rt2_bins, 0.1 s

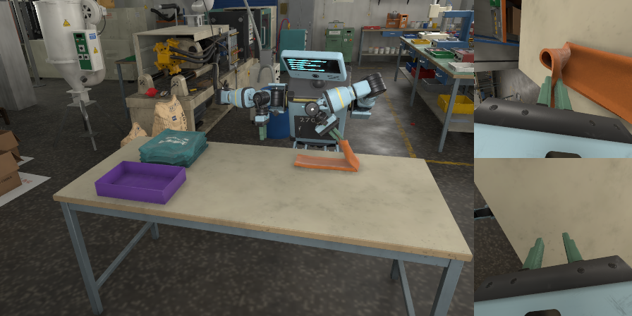R 422 -264 109, 15 8 -99, 99 -9 14, 37. L 463 133 145, 1 71 -71, 0 -71 -71, 9. Base. Camera 2095 70 788, -87 -25 -43, -26 96 -3

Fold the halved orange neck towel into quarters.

0 128 128 128 128 128 128 169 128 128 128 128 128 128 243 128 116 128
